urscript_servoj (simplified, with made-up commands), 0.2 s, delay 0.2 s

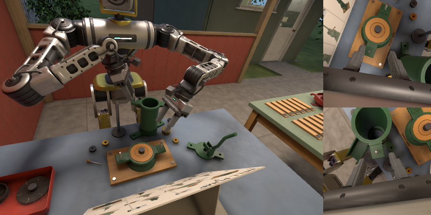R joints 65 26 -68 140 69 -96 35, 268 -6 204, 13 35 -93, 94 -35 0, 50. L joints 70 44 -73 106 88 -68 -24, 446 77 168, 8 -50 -86, -99 -15 -1, 50. Torso joints 399. Base. Camera 846 -137 570, -73 36 -58, 37 92 11
right: servoj([1.1382, 0.4578, -1.1837, 2.4423, 1.2106, -1.6705, 0.6139])
right: rq_move(140)
left: servoj([1.2206, 0.7756, -1.2752, 1.8572, 1.5427, -1.1902, -0.4238])
left: rq_move(140)
set_torso([0.399])
set_base([0.000, 0.000, 0.0000])

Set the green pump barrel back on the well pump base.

left: servoj([1.2991, 0.9768, -1.1905, 2.0406, 1.7879, -1.4670, -0.7646])
set_base([0.000, 0.000, -0.0001])
